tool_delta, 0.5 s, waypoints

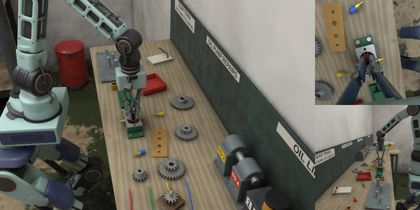R -91 749 958, 0 100 0, -97 0 -23, 11. Base. Camera 814, 0 60 80, 100 0 0

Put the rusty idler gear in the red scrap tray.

R467485432500499491489 B500500500
